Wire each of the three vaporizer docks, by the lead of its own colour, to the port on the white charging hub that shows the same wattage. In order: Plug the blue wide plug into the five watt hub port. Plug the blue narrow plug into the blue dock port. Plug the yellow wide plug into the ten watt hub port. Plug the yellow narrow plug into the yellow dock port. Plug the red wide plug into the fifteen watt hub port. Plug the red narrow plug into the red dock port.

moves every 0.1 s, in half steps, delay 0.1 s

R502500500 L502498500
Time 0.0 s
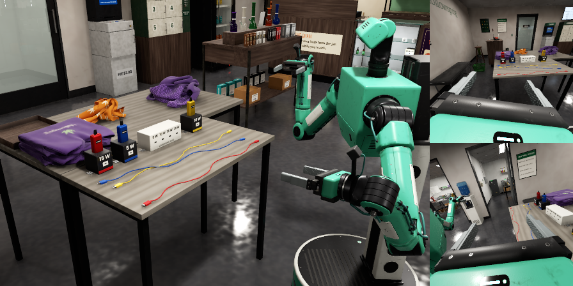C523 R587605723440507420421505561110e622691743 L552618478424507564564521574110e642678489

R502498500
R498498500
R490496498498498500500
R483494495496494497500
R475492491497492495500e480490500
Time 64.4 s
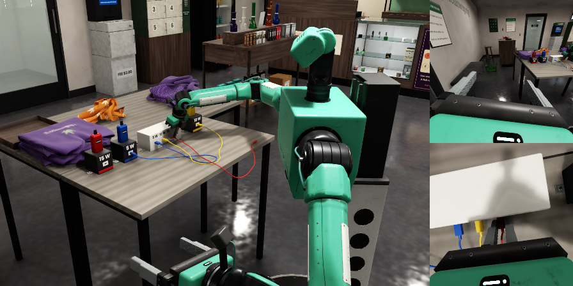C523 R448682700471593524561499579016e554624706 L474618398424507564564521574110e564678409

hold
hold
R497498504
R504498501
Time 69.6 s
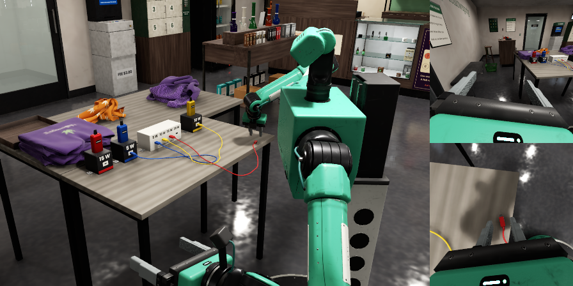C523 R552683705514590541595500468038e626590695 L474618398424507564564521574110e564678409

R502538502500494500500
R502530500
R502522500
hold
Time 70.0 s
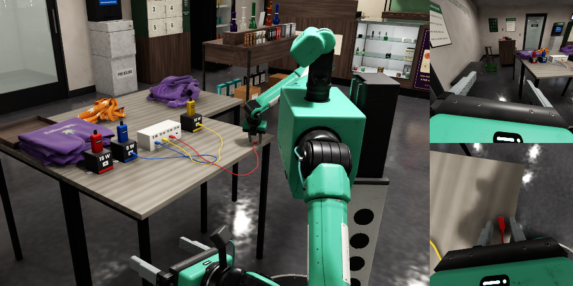C523 R552691705513590542596500472038e622592697 L474618398424507564564521574110e564678409

R502504500
hold
hold
R502502500498500500462
hold
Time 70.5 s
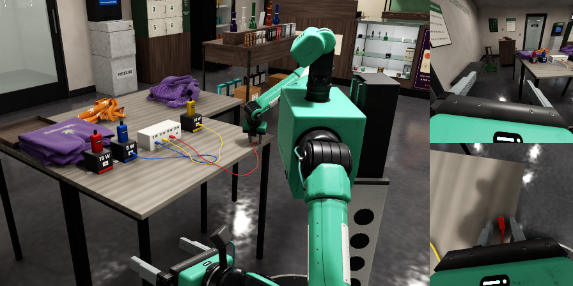C523 R552691705512590542596500472037e622592697 L474618398424507564564521574110e564678409

hold
R506496499
R504474499500496500500
R496448497500492500500
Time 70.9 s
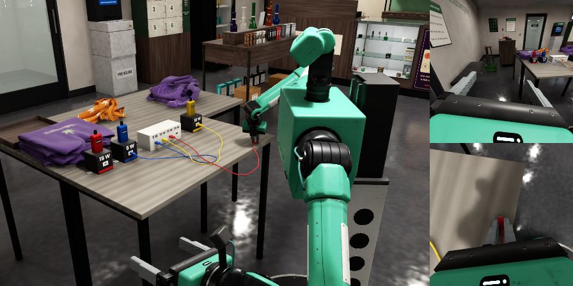C523 R552691705512590542596500472012e622592697 L474618398424507564564521574110e564678409

R473438480500486500500
R444444462500480500500
R421464448500478500500
R410484439500478500500
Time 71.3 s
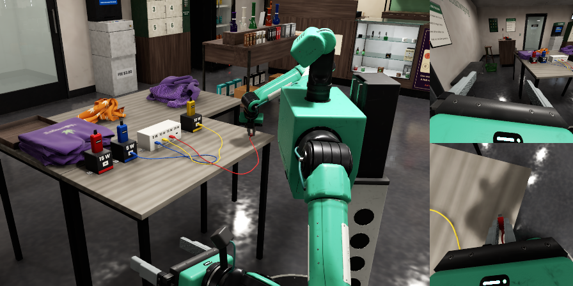C523 R544679699507590543599500484012e623591696 L474618398424507564564521574110e564678409

R407492435500478500500
R407492433500480500500
R407492433500480502500
R409492435500480502500
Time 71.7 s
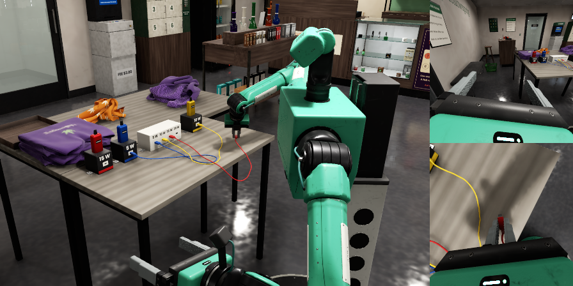C523 R524677685501590544600499499012e603601706 L474618398424507564564521574110e564678409

R409492435500480500500
R407492435500478500500
R405494434500478502500
R407496433500480502500e378552488
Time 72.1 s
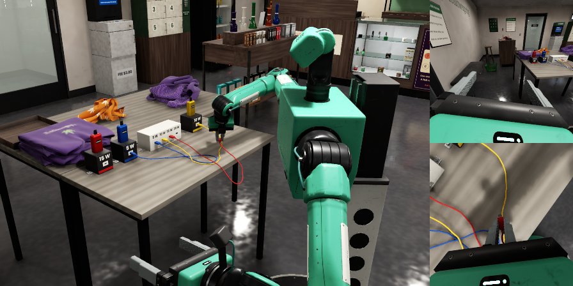C523 R504675671494590543599499515012e578614710 L474618398424507564564521574110e564678409

R409496435500480500500e382542481
R409496435500478500500e387536473
R409500435500478502500
R407502435500480502500
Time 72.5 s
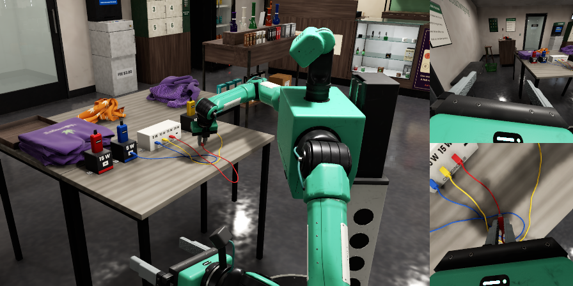C523 R483675657488590541595499530012e553623706 L474618398424507564564521574110e564678409

R407502435500480502500
R407502435500478500500
R409504435500478500500
R409506435500480502500e417514445
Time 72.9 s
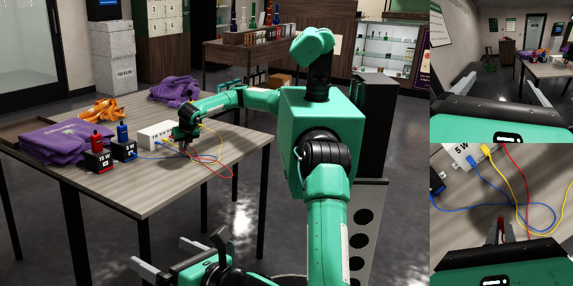C523 R463676643482590539590499544012e531630697 L474618398424507564564521574110e564678409

R407506435500480502500e420508441
R407506437500478502500e426506440
R407510437500478502500
R409510437500478502500
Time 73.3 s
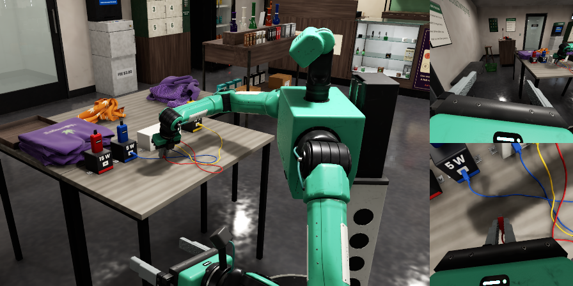C523 R442678629476590536582499557012e514632684 L474619398424507564564521574110e564678409

R409510437500480502500
R408508439500480502500
R408508439500478502500
R409508443500478502500
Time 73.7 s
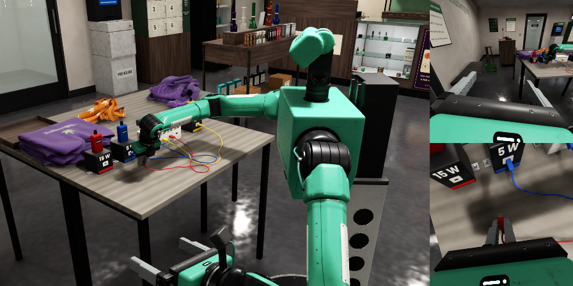C523 R422680615471590532572499569012e500634669 L474618398424507564564521574110e564678409

R413512466500480502500
R422512493500482502500
R440508515498488502500
R460504525497494504500
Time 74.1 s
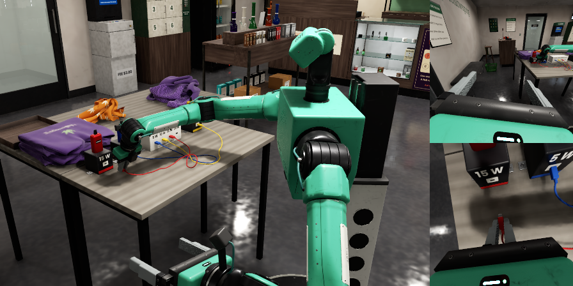C523 R404683609467590528562499578012e492634656 L474619398424507564564521574110e564678409

R474500527
R482500521
R489498512500500500500
hold
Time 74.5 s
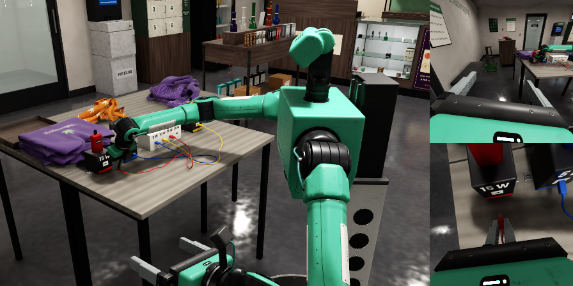C523 R398683613466590526561500579012e491633655 L474618398424507564564521574110e564678409

hold
hold
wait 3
R504498503
hold
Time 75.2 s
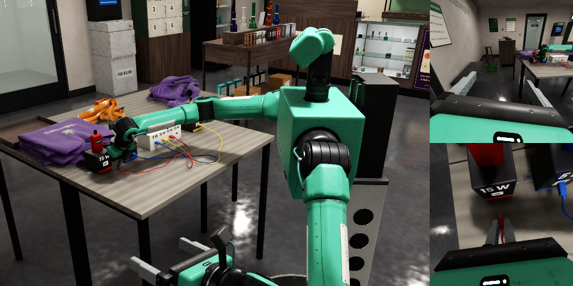C523 R398683613466590526561500579012e491633655 L474618398424507564564521574110e564678409

hold
hold
R485498515
R468498528
R465498532
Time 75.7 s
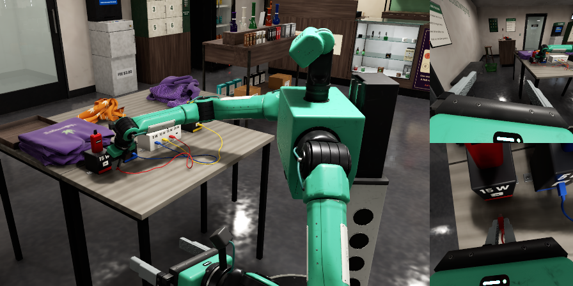C523 R397683614466590527561500579012e491633655 L474618398424507564564521574110e564678409

R470498527
R478496520
R485496515
R489498512
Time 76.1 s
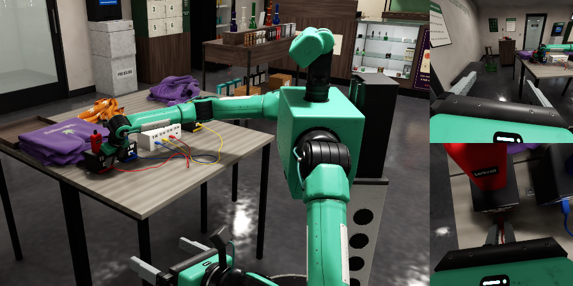C523 R390683620466590526561500579012e489632652 L474618398424507564564521574110e564678409

R489498512
R487500514
R485500515
R487500514
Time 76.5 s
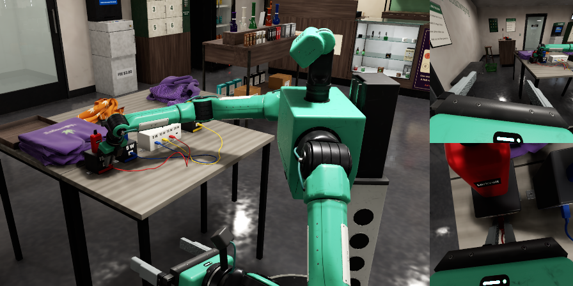C523 R388683621467591526561500579012e488632651 L474618398424507564564521574110e564678409

R492500511
hold
hold
R499500506
R504500503
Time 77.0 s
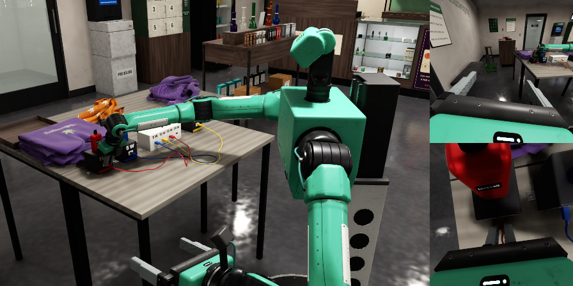C523 R388683622467591526561500579012e488632650 L474618398424507564564521574110e564678409

R506500501
hold
hold
R504500501500500500540
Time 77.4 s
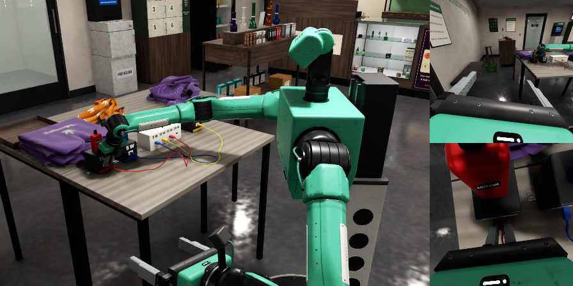C523 R388683622465590526561500579012e489632652 L474618398424507564564521574110e564678409

R504500501500500498540
R504498501500500498538
hold
hold
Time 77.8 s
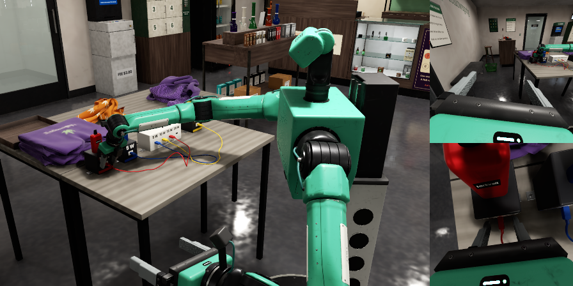C523 R388683622466590527561499579054e489632651 L474618398424507564564521574110e564678409

hold
R504494501
R511478496
R518458489
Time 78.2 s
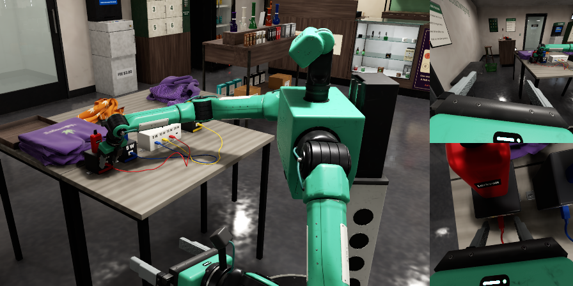C523 R389682621466590527561499579055e489632651 L474618398424507564564521574110e564678409

R531438480
R540426471
R550426465
R557430460
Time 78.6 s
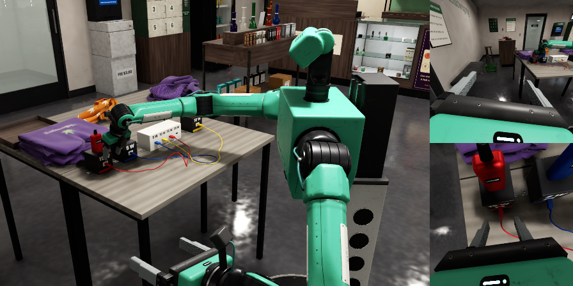C523 R395669616466590527561500580055e489627655 L474618398424507564564521574110e564678409

R562438457
R560442457e499472504
R553452462
R545460468
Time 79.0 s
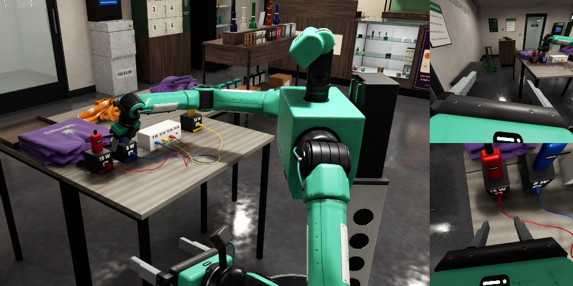C523 R407656607465590527561500580055e490622658 L474618398424507564564521574110e564678409

R535474476
R524480484
R513488494
hold
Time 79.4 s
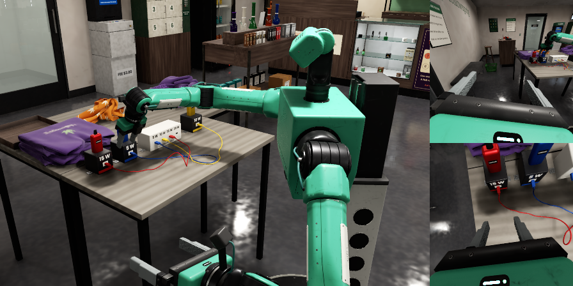C523 R414650602466590527561499580055e490619658 L474618398424507564564521574110e564678409

hold
hold
hold
hold
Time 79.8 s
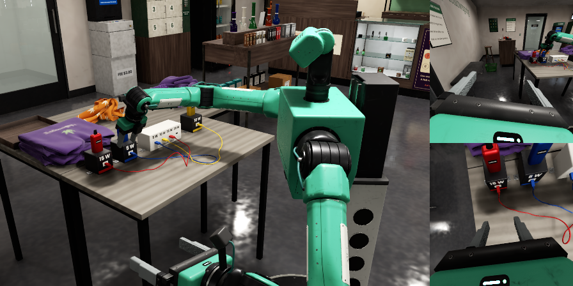C523 R414650602466590527561499579055e490619658 L474618398424507564564521574110e564678409

hold
hold
hold
hold
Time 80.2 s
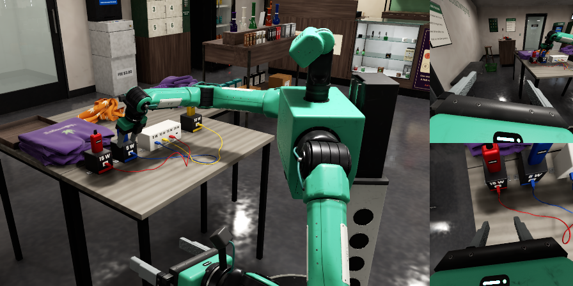C523 R414650602466590527561499579055e490619657 L474618398424507564564521574110e564678409

done
